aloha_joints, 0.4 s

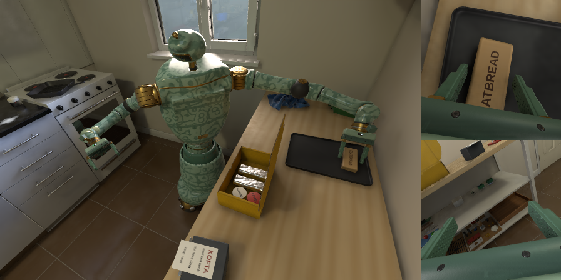R joints -47 19 65 104 -66 86 -107, 219 -516 18, 89 40 -22, 37 -91 -19, 110. L joints 97 55 -93 28 -72 89 -109, 637 548 27, 41 -44 -79, -74 -68 -1, 70. Torso joints 200. Base. Camera 1038 -178 670, -75 19 -63, 30 95 -7
[1.699, 0.966, -1.622, 0.487, -1.263, 1.545, -1.910, 0.63, -0.823, 0.337, 1.131, 1.821, -1.143, 1.493, -1.860, 1.00, 0.200, 0.000, 0.000, 0.000]

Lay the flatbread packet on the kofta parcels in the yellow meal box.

[1.699, 0.968, -1.622, 0.490, -1.264, 1.545, -1.908, 0.58, -0.823, 0.338, 1.131, 1.821, -1.143, 1.493, -1.860, 1.00, 0.200, 0.000, 0.000, 0.000]
